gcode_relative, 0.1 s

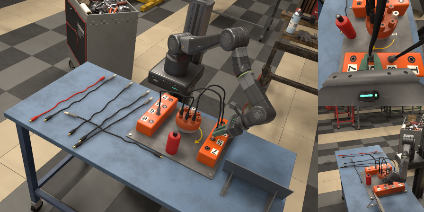R 499 405 114, 5 -64 -76, -100 -8 -1, 15. Base. Camera 1569 529 1028, -73 -29 -62, -46 88 14

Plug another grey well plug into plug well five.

G91 G1 X0.0 Y0.0 Z0.0 A0.0 B0.0 C0.0 S0.2
